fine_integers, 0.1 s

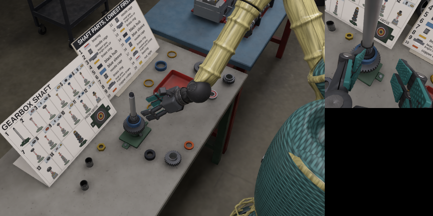R 649 96 150, 69 34 -64, 44 -90 0, 59. Base. Camera 48 746 1223, 41 -49 -77, -77 -64 0
64911,9582,15027,-26172,-6015,-12234,5938,0,0,0

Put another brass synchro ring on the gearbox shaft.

66587,5370,12630,-27072,-4030,-12656,5937,-7,3,-2
